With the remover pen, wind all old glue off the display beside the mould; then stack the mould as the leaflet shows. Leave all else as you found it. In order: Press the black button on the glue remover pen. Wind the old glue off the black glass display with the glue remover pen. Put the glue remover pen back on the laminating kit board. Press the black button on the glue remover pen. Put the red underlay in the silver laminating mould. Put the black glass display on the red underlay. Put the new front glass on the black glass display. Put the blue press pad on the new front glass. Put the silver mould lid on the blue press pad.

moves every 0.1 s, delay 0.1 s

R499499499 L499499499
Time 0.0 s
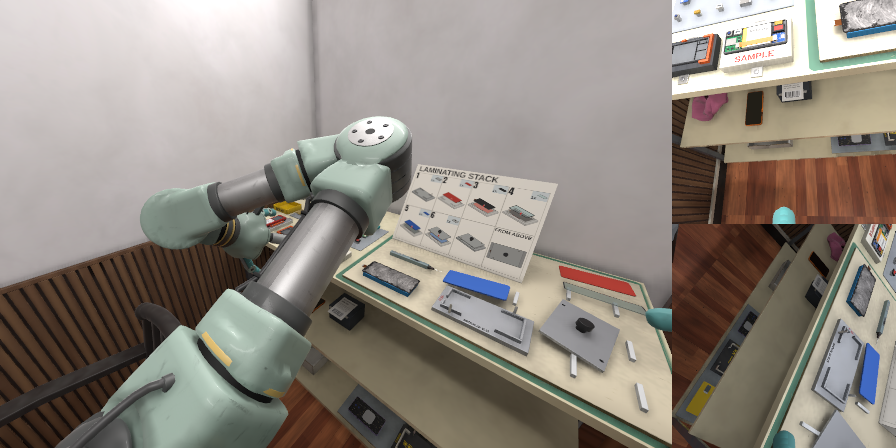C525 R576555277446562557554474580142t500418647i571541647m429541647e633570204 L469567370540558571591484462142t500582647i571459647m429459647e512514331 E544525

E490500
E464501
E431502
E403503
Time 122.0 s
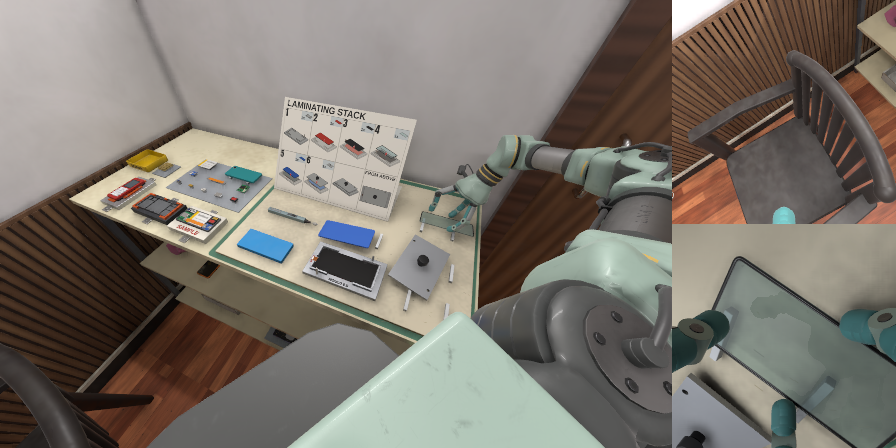C547 R583633385459591498582536456075t500455647i540523646m461522647e615554320 L353559230439558555557484581142t500582647i571459647m429459647e400507264 E467547

Rt500508499i489494499m510494498
Rt500510498i486493498m513493497
Rt500499500i499500500m500501500
hold
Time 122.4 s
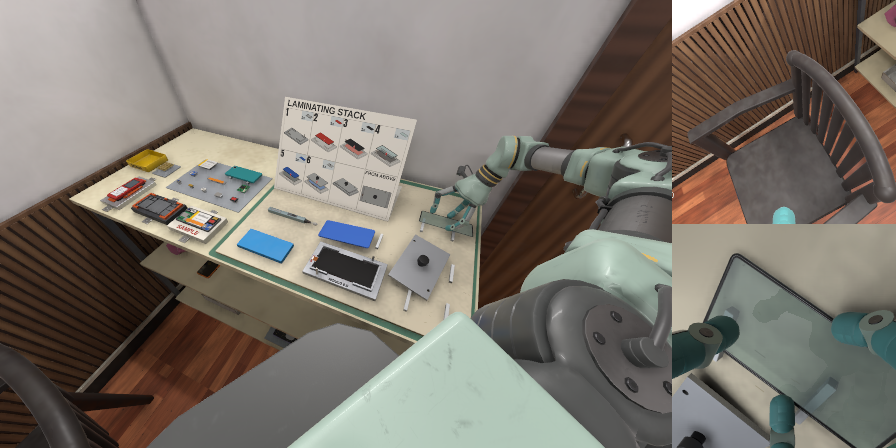C547 R583633384459591497582536456062t500464645i536519646m464518646e615554320 L353559230439558555557484581142t500582647i571459647m429459647e400506263 E467547

Ri500503500
Rm500502500
Ri499503500
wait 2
R500497498
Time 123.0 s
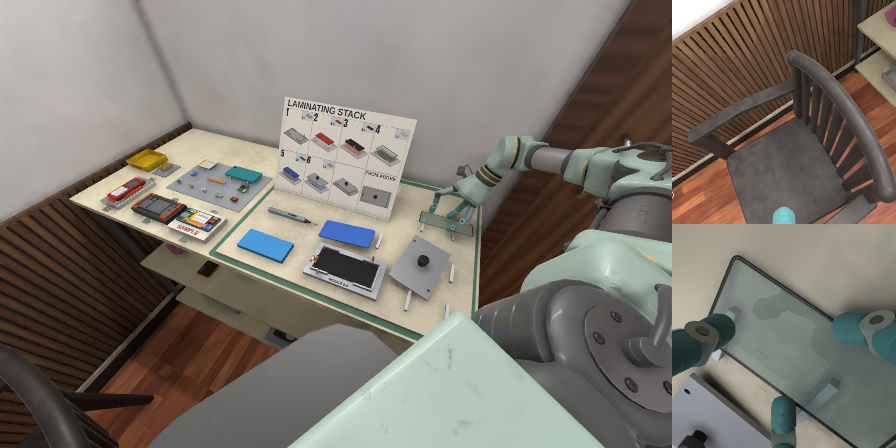C547 R583633384458591497582536456068t500458647i536520646m464521646e615554320 L353559230439558555557484581142t500582647i571459647m429459647e400506263 E467547

R500495498m501502501
R500494498i499502501
R499492499i499501501
R499490499m501499500
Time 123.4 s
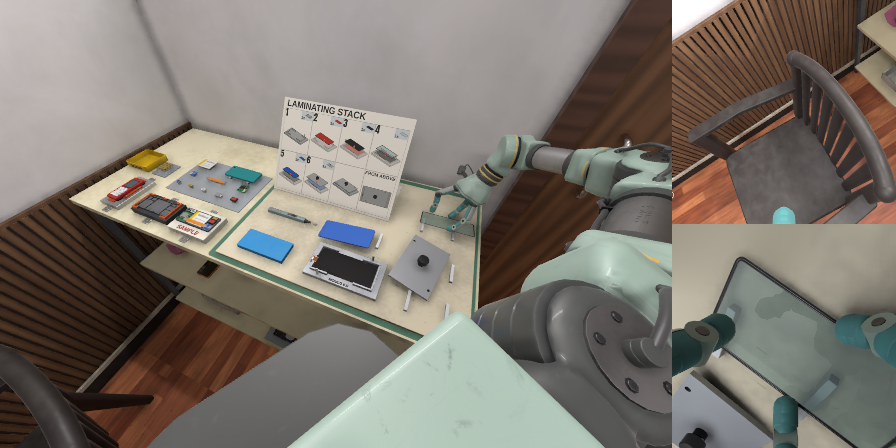C547 R583632384458591497582536456069t500458647i536523647m464523647e615554320 L353559230439558555557484581142t500582647i571459647m429459647e400506263 E467547

R499488499
R499483499i498499499
R499480498m501499499
R500483498i499498499m501499499
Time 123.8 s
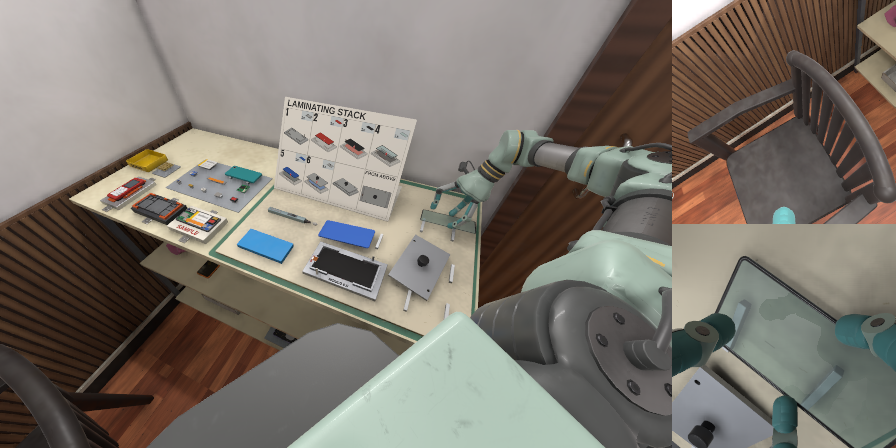C547 R583628384458591497582536456069t500458647i536522647m463522647e616554318 L353559230439558555557484581142t500582647i571459647m429459647e400506263 E467547

Rm502499499
Rm502499500
Ri498499500m502499500
hold
hold
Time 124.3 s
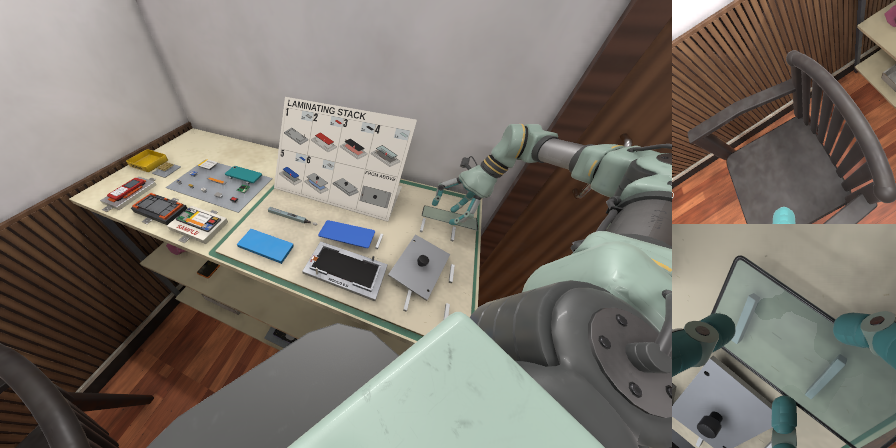C547 R583626384458591497582536456068t500458647i536521647m464521647e617554318 L353559230439558555557484581142t500582647i571459647m429459647e400506263 E467547

hold
Rm502499499
R499497498
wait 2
Ri497499499
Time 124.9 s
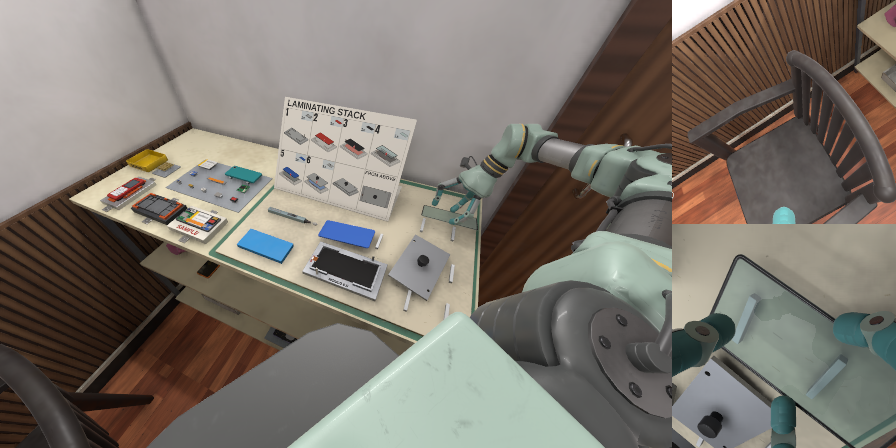C547 R583626384458591497582536456068t500458647i537521647m464520646e617554318 L353559230439558555557484581142t500582647i571459647m429459647e400506263 E467547

hold
Rm503499500
hold
Rm503500500
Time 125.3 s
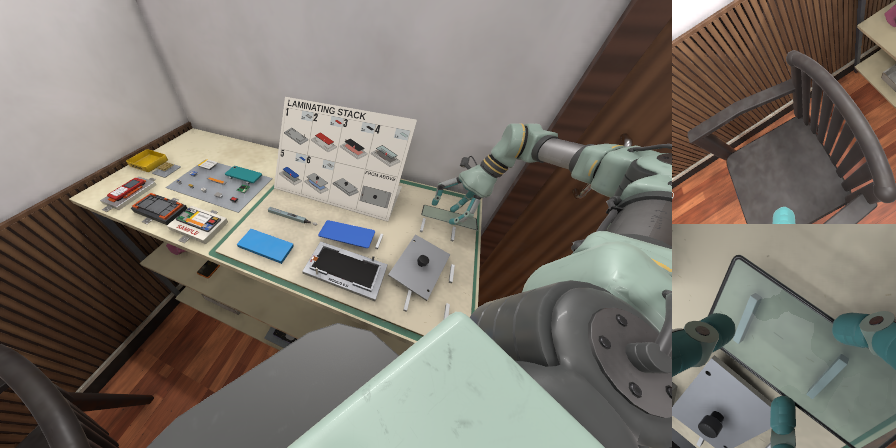C547 R583626384458591497582536456068t500458647i536521646m463520646e617554318 L353559230439558555557484581142t500582647i571459647m429459647e400506263 E467547

R493496495
R481493489501500499500i497499500m503500500
R467489481503500499500
R455487474504500499500
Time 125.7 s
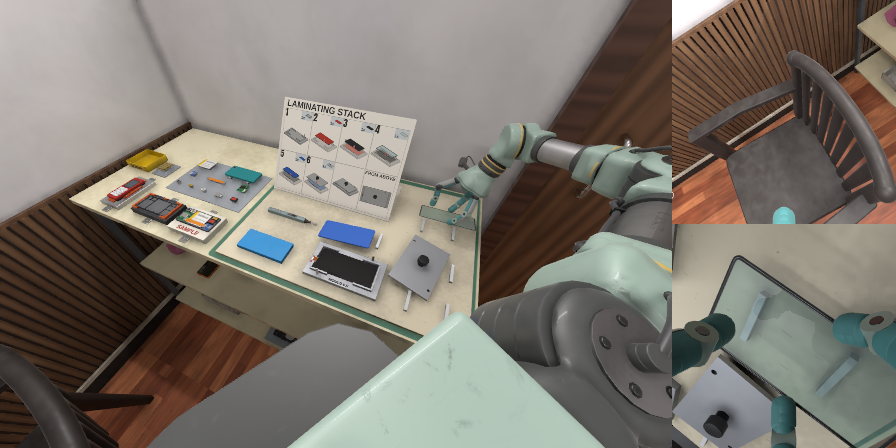C547 R578625381459591498582536456068t500458647i536521647m464521647e618554315 L353559230439558555557484581142t500582647i571459647m429459647e400506263 E467547

R447486470504500499500
R443487468504500499500m504499500
R442489468504500499500
R442491467504500499500
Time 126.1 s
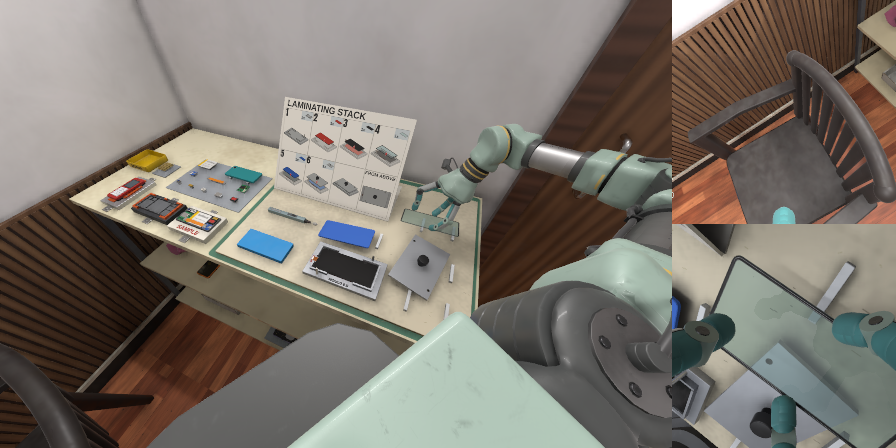C547 R560621372461592502583537458067t500458647i536520647m464521647e621555312 L353559230439558555557484581142t500582647i571459647m429459647e400506263 E467547

R441493467504500499500
R441494467504500499500
R441496467504500499500i497500499
R442498468504500499500m503500499
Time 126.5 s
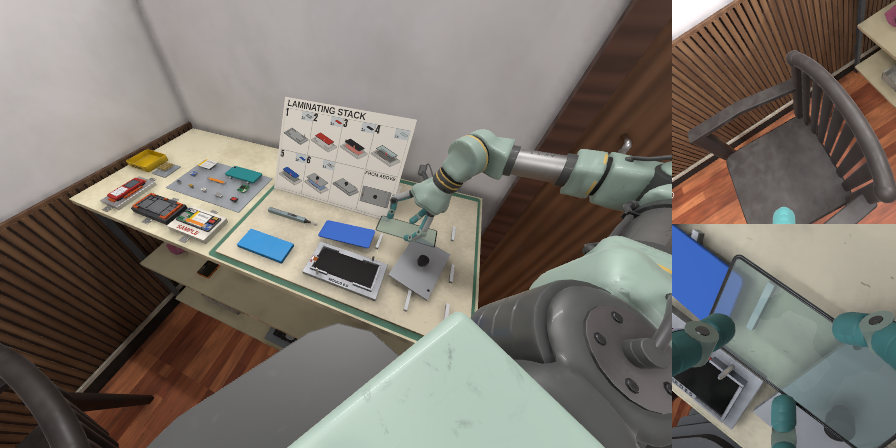C547 R541619362462592507584537460067t500458647i536520647m464521647e619554315 L353559230439558555557484581142t500582647i571459647m429459647e401506263 E467547

R442501467504500499500i496500499
R442502467504500499500
R442504467504500499500i496500500
R442506467503500499500
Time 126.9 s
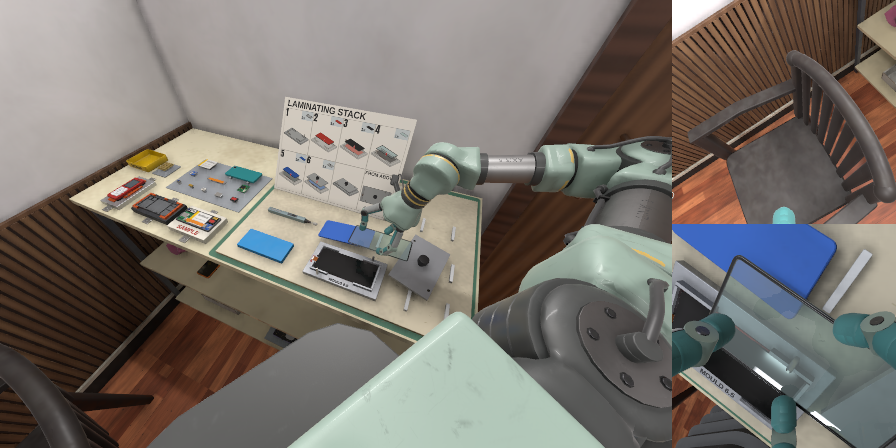C547 R522620351464593511585538462068t500458647i536521646m464521647e610551326 L353559230439558555557484581142t500582647i571459647m429459647e401506263 E467547

R446507470503500499500e450492544
R453507474503500500500
R467505481m504499499
R482502488
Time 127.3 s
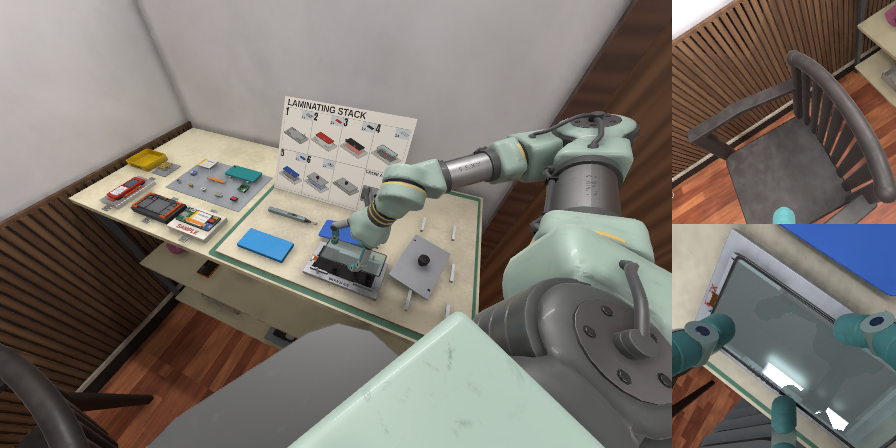C547 R506622343465592514585538464068t500458647i536521647m464521647e595549339 L353558230439558555557484581142t500582647i571459647m429459647e401506263 E467547

R493500494i496499499
hold
hold
Ri496498499
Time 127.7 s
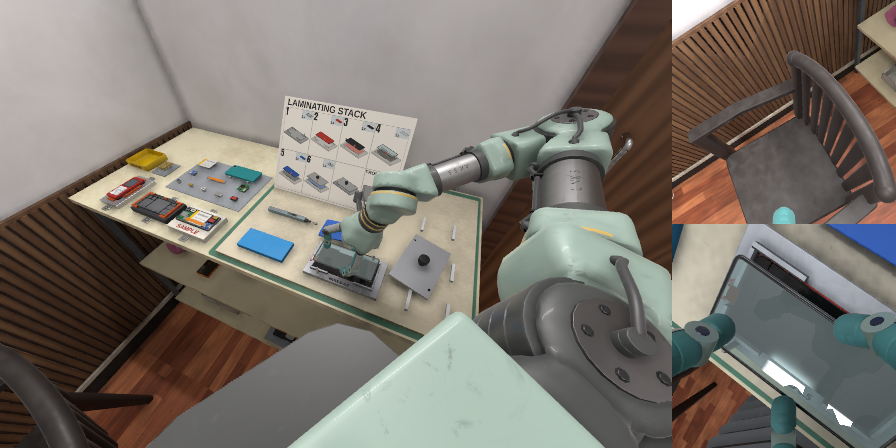C547 R504623342464592515585539464068t500458647i536521647m464521647e592549341 L353558230439558555557484581142t500582647i571459647m429459647e401506263 E467547

hold
hold
R501499499i496499500
Rm505500499
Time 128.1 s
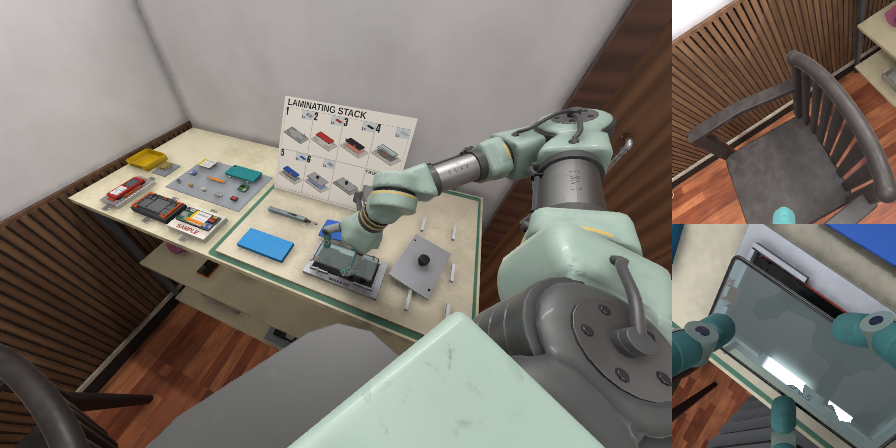C547 R504623342464592515585539464068t500458647i536520646m464521646e592549341 L353558230439558555557484581142t500582647i571459647m429459647e401506263 E467547

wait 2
R500499499
Ri495499499
hold
R500499499
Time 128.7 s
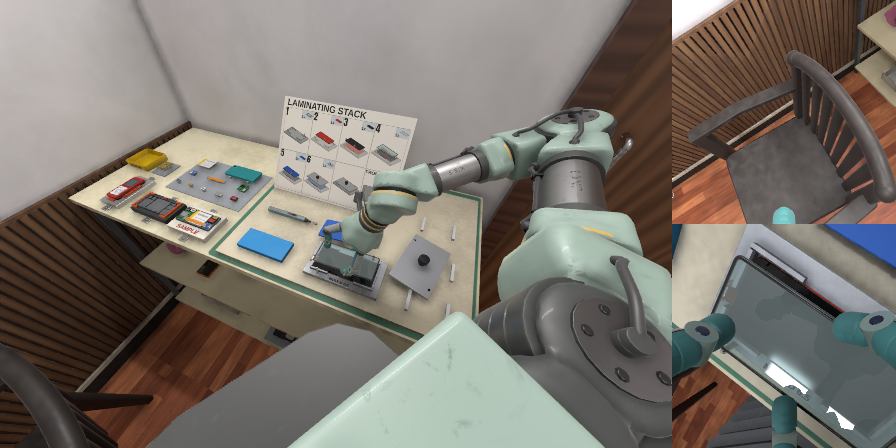C547 R504623342464592515585539464068t500458647i536521647m464521646e593549340 L353558230439558555557484581142t500582647i571459647m429459647e401506263 E467547

R500503499501501499500m504499500
R499508499
R499512498i495500499
R500514498
R500512499
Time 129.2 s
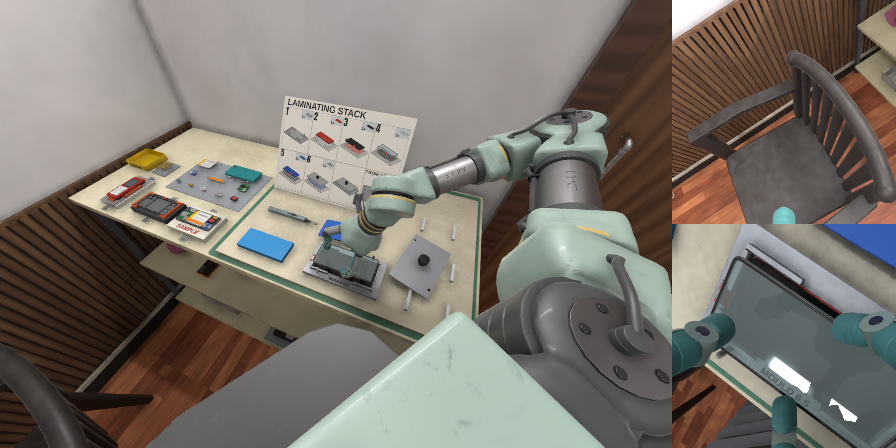C547 R504626342465592515585538463068t500458647i536521647m464521647e591550342 L353558230439558555557484581142t500582647i571459647m429459647e401506263 E467547

R501510499
hold
Ri495499499m505498499
hold
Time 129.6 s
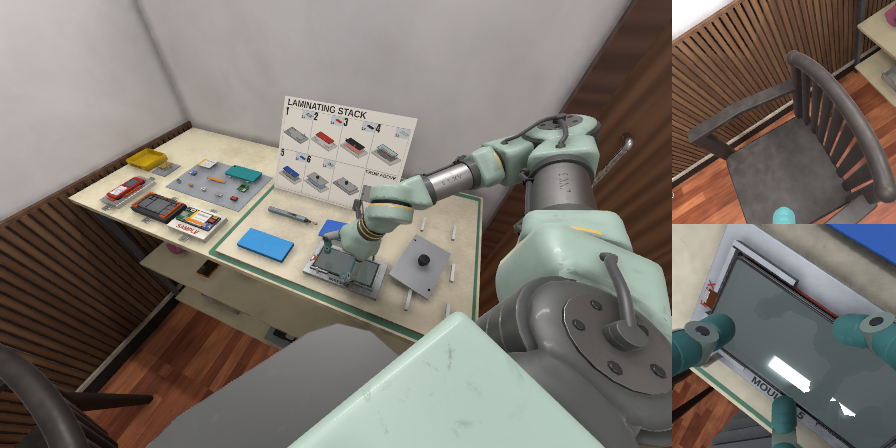C547 R504629342465592516585538463068t500458647i536521647m463521647e591552342 L353558230439558555557484581142t500582647i571459647m429459647e401506263 E467547

R500499499
hold
Rm506499499
Rt500498500i497500499m504500499
R499498499i498500500
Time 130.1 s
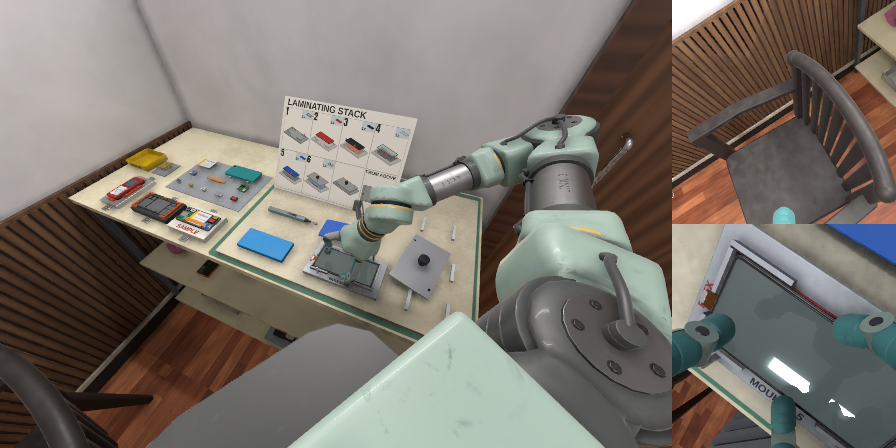C547 R504630342465592516585538463068t500458647i536521647m464521647e591552342 L353558230439558555557484581142t500582647i571459647m429459647e401506263 E467547

R498498500t500496500i500502500m501502499
Ri501502500m500502499
Ri501502500m499502500
R499499499i502501500m498501500
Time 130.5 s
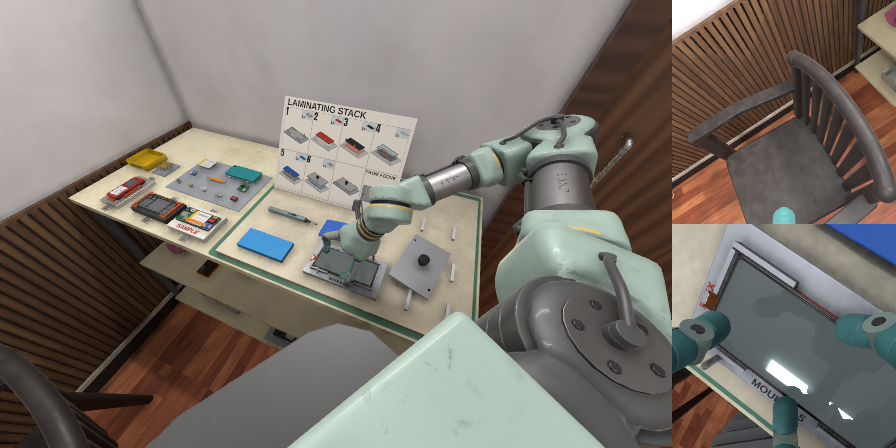C547 R504629342465592516585538463072t500454647i537523647m464523646e590552342 L353558230439558555557484581142t500582647i571459647m429459647e401506263 E467547

Rt500497500i505502500m495502500
Rm495502500
Ri503501500
Rm498500500
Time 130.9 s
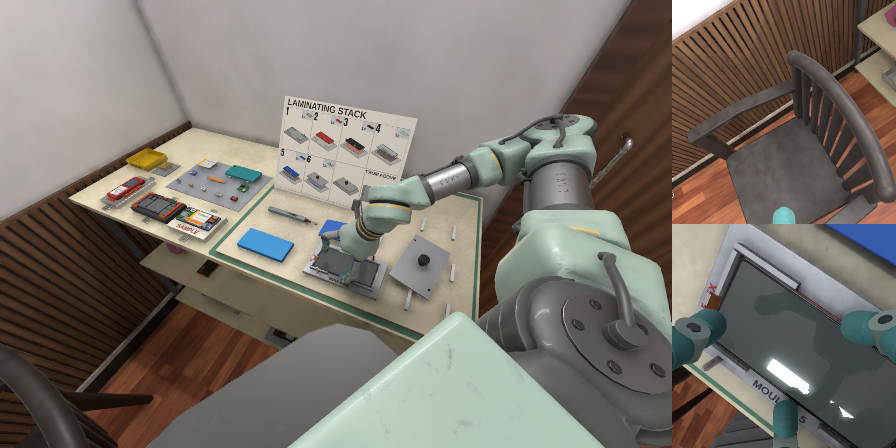C547 R504629342465592516585538463080t500452646i541525647m459525646e590552342 L353558230439558555557484581142t500582647i571459647m429459647e401506263 E467547

R500497499t500497500i503501500m497501500
R500493499
R500487498t500498500
R501480498
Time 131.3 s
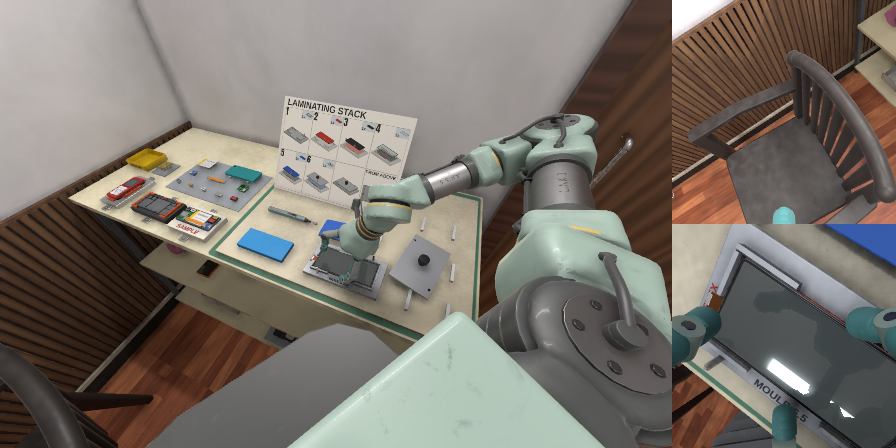C547 R504628342465592515585538463085t500449646i544525647m456526646e590551342 L353558230439558555557484581142t500582647i571459647m429459647e401506263 E467547

R501476498
R502473498
R502478498
R501485498e502493499
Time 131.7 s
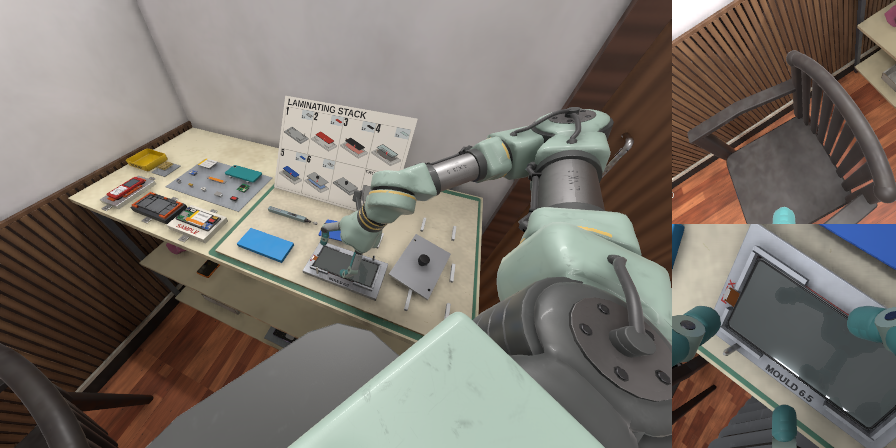C547 R504620342465592516585538463086t500449647i544526647m456526646e592548341 L353558230439558555557484581142t500582647i571459647m429459647e401506263 E467547

Re498493501
hold
hold
hold
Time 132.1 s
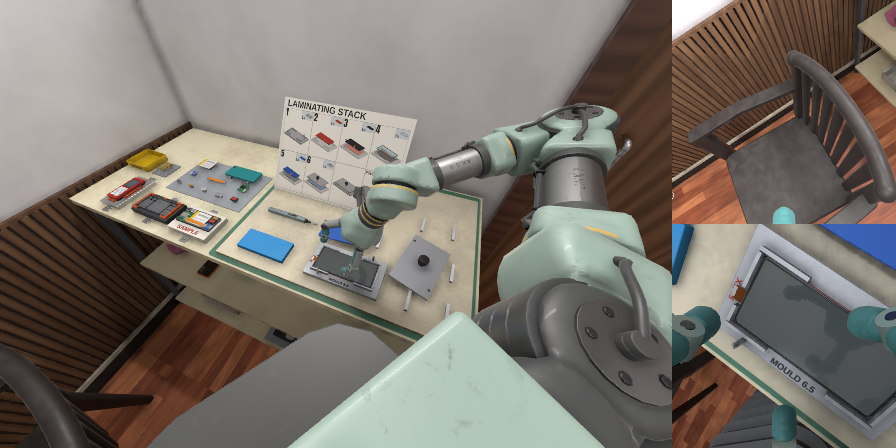C547 R504620342465592516585538463086t500449647i544526647m456526646e592547341 L353559230439558555557484581142t500582647i571459647m429459647e401506263 E467547

R499496510498501492500t500501500i500499500
R498493523495501483500
R496491539493501475500
R495492549492500475500i499500500
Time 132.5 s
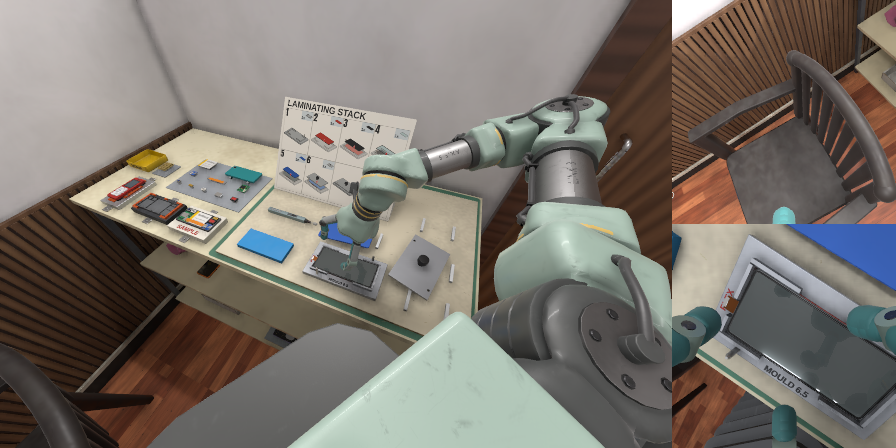C547 R504619348479597512589524461085t500450647i544525647m456526646e584543345 L353559230439558555557484581142t500582647i571459647m429459647e401506263 E467547

R496497557495499489500
R498504560498499506500
R502509553501499516500
R505511542502499518500
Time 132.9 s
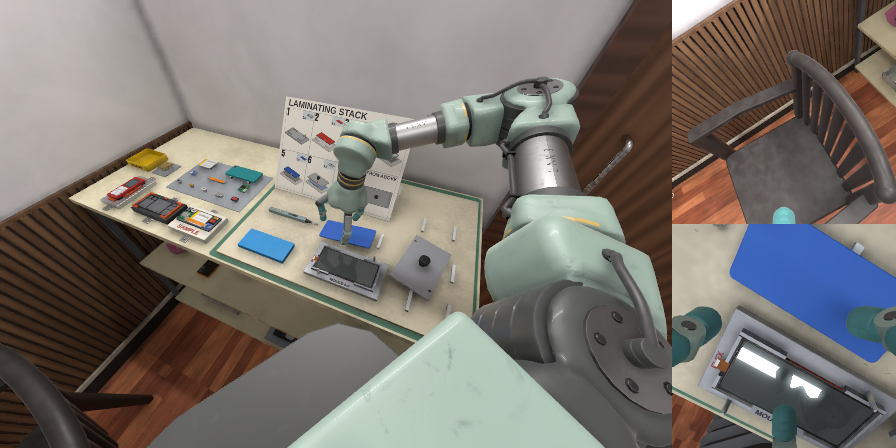C547 R503619367483598507590519461085t500450647i543525647m456526646e580543347 L354559230439558555557484581142t500582647i571459647m429459647e402506263 E467547

R504507525
hold
R499500503501500502500
hold
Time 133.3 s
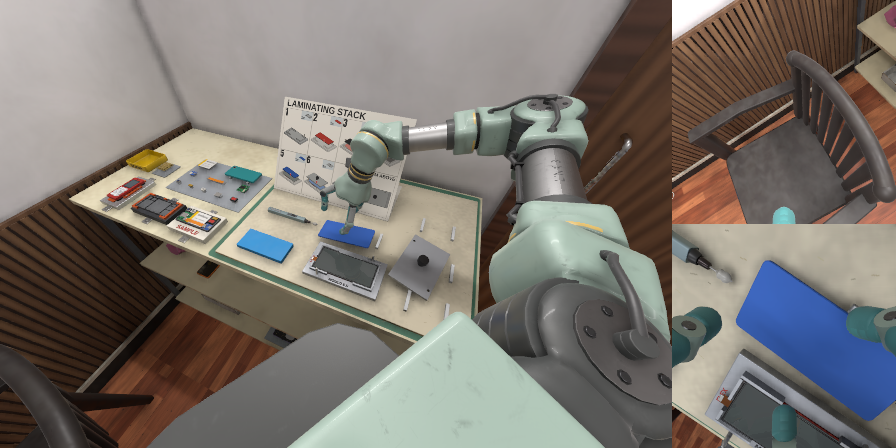C547 R503622374473596508588528462085t500450647i543525647m456526646e583546345 L353559230439558555557484581142t500582647i571459647m429459647e401506263 E467547

hold
hold
hold
hold
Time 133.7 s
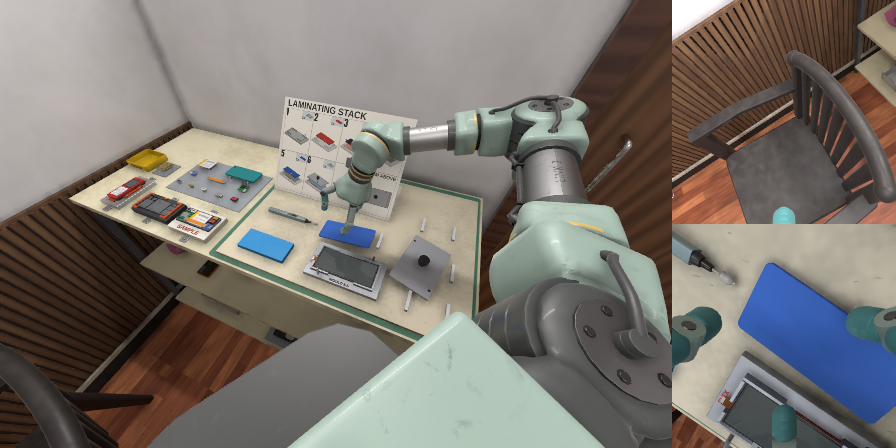C547 R503622374472596508588529462085t500450647i543525647m456526646e584546345 L354559230439558555557484581142t500582647i571459647m429459647e401506263 E467547

R500498498
hold
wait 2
R500506496502499499500
R499514495504499498500
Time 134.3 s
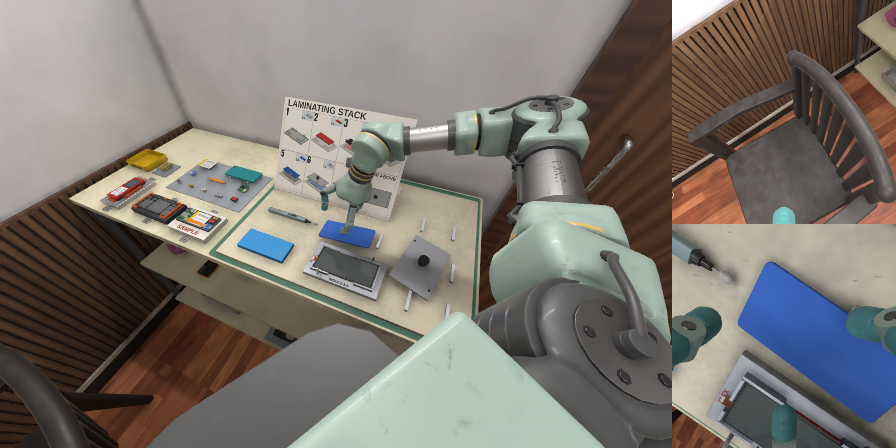C547 R503622373472596509588529462085t500450647i543525647m456526646e584546345 L354559230439558555557484581142t500582647i571459647m429459647e401506263 E467547

R498522494504499498500
R498525496503499499500
R499522498
R500518499
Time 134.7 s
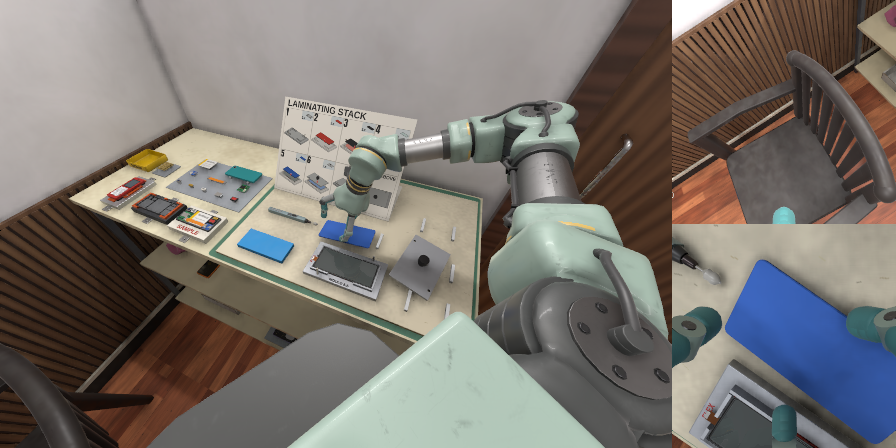C547 R503630372474596512589528464085t500450647i543525647m456526646e582549346 L354559230439558555557484581142t500582647i571459647m429459647e401506263 E467547

R501510499
hold
hold
Rt500504500i496498500m504497500
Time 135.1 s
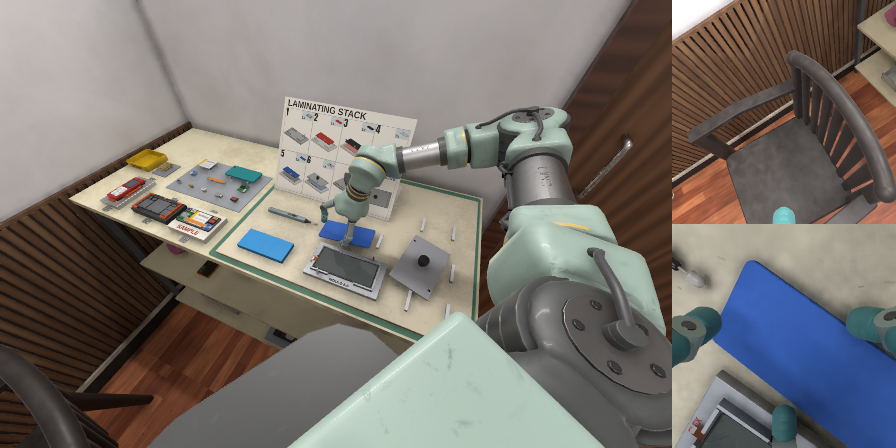C547 R503633372474596512589529464085t500450647i543525647m456526646e582551346 L354559230439558555557484581142t500582647i571459647m429459647e401506263 E467547

Rt500505500
Rt500505500i496497500m504497500
Rt500505500i496497500m504498500
Rt500504500i496498500m504498500
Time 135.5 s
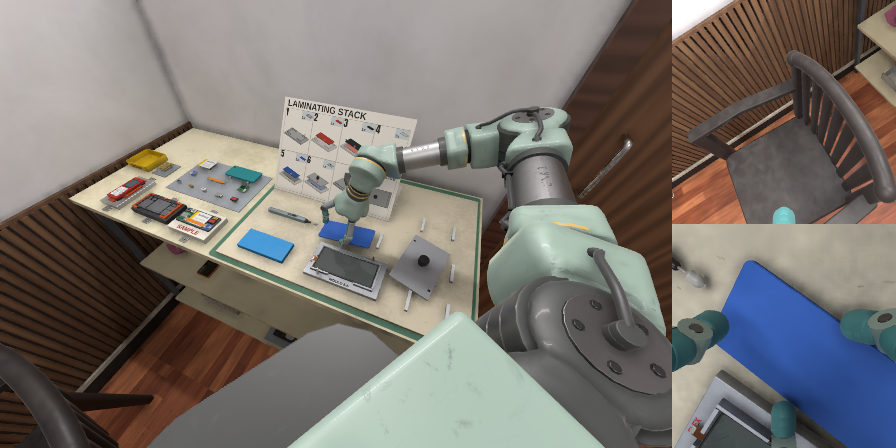C547 R503633372474596512589529464075t500456647i540522647m460523646e582551346 L354559230439558555557484581142t500582647i571459647m429459647e401506263 E467547

Rt500501500i498499500m502499500
Rt500505499i493497499m507496499
Rt500508499i489494498m511494499
Rt500509498i487493497m512494498
Rt500497501i498501500m502501501
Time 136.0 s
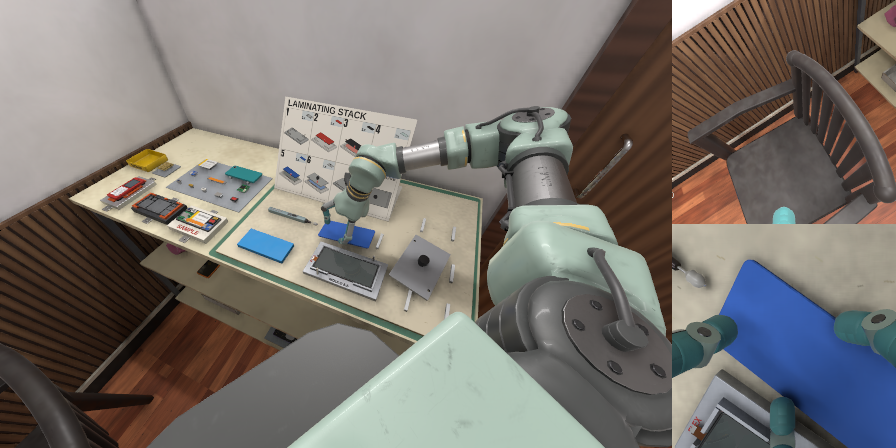C547 R503633372474596512589529464065t500463646i538519647m462519646e582551346 L354559230439558555557484581142t500582647i571459647m429459647e401506263 E467547

Ri497503500
Rm503503500
R500499498i497502500m503503500
Rm504503500
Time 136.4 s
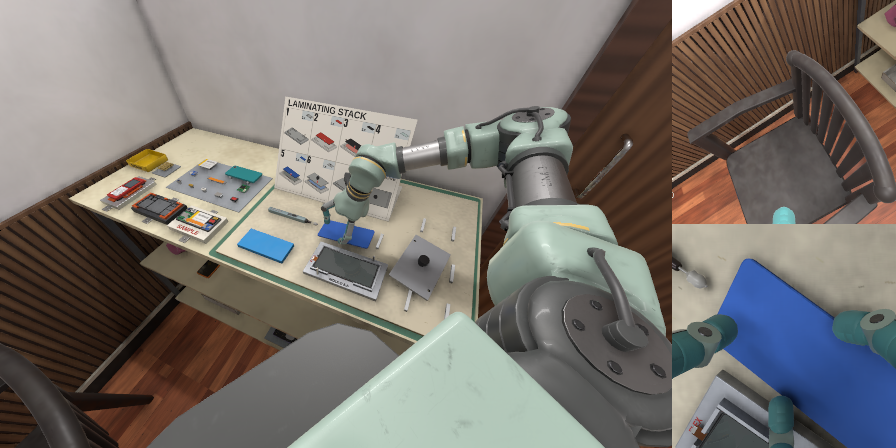C547 R503633372474596512589529465068t500459647i538520647m462520647e582551346 L354559230439558555557484581142t500582647i571459647m429459647e401506263 E467547

Ri496501500
hold
Ri495501500m504502500
R501499499
R501497499i494501499m505502499
R501495499e497495501 Le501504502
R500494499i493500499m506502499
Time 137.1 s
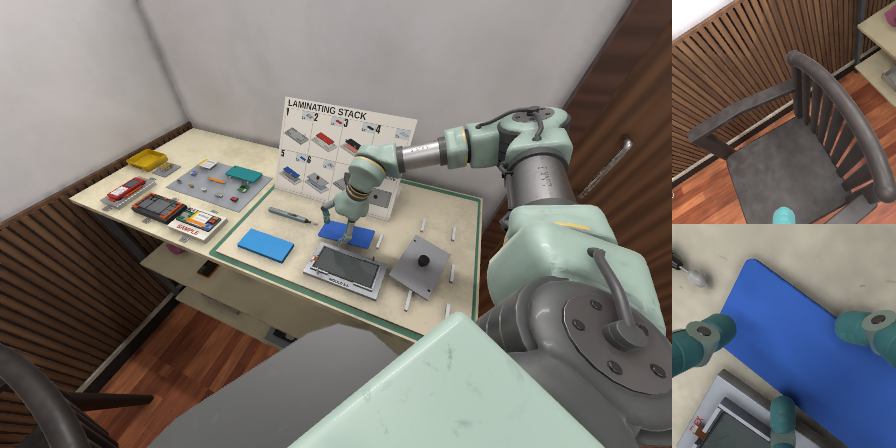C547 R503632372474596512589529464069t500459647i538522647m463521647e582550346 L354559230439558555557484581142t500582647i571459647m429459647e401506263 E467547

R499490499i493499499
R499486499i493498499m507499499
R500481494
R500477485501500501500i492498499m507498499
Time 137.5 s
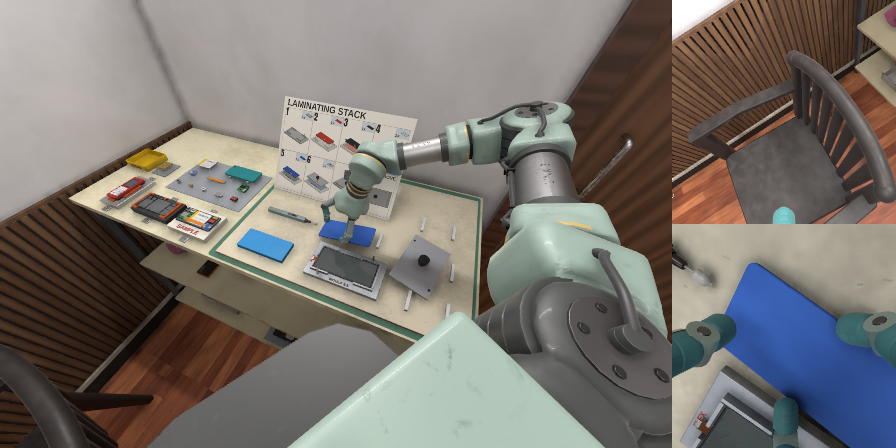C547 R503629372474596512589529464070t500459647i537522647m462523647e582548346 L354559230439558555557484581142t500582647i571459647m429459647e401506263 E467547

R500478471501500503500i492497499m508497499
R500481457502501504500i492497498
R500487446502501506500i491497498
R499492440502501506500m509497499
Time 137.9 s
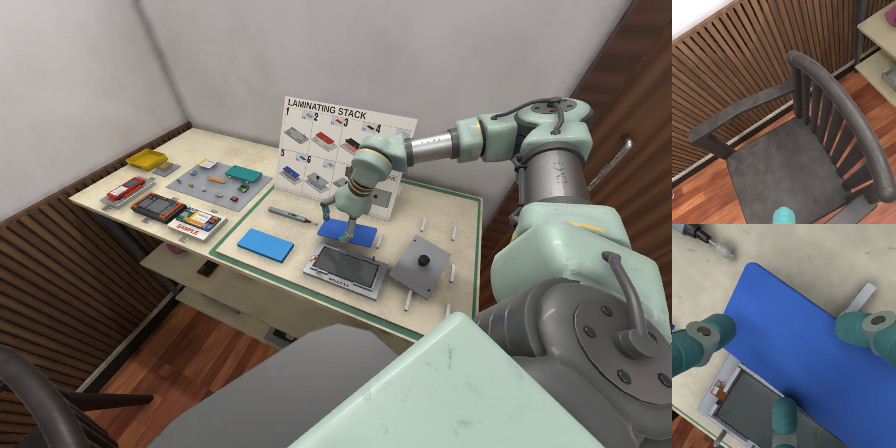C547 R503623363471595513588532464069t500459647i537521647m462522647e588547343 L354559230439558555557484581142t500582647i571459647m429459647e401506263 E467547

R499496443501501506500m509497498
R499499451501501505500i491498498m510497498
R499501465500501504500
R500501480i490498498m511497498
